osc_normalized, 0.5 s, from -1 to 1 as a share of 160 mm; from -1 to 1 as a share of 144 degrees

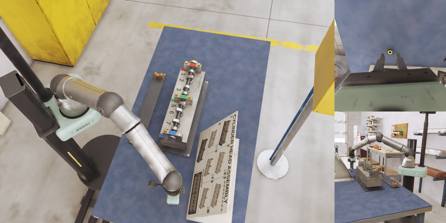R 199 -657 43, -1 -1 -100, 62 79 -1, 31. Base. Camera 64 -971 1347, 23 46 -86, 83 -55 -7

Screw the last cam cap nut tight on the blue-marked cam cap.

[-0.002, -0.006, -0.210, 0.002, 0.000, 0.012, 0.43, 0.000, 0.000, 0.000]
